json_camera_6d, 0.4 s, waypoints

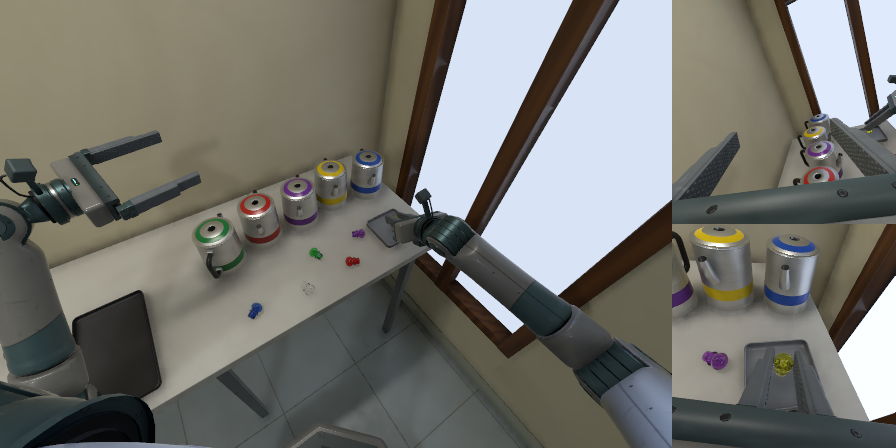R 170 -17 830, -24 -17 96, 95 -22 20, 26. L -317 -128 557, 67 -50 55, 71 64 -28, 128. Camera 664, 0 -67 -74
{"right": {"position": [0.170, -0.017, 0.830], "rotation": [-0.181, -0.961, -0.212, 0.955, -0.223, 0.198], "gripper": 0.026}, "left": {"position": [-0.317, -0.128, 0.557], "rotation": [0.209, -0.582, -0.786, 0.713, 0.641, -0.285], "gripper": 0.128}}

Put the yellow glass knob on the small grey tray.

{"right": {"position": [0.170, -0.010, 0.839], "rotation": [-0.181, -0.961, -0.212, 0.954, -0.223, 0.198], "gripper": 0.021}, "left": {"position": [-0.317, -0.128, 0.557], "rotation": [0.210, -0.581, -0.787, 0.713, 0.642, -0.284], "gripper": 0.128}}
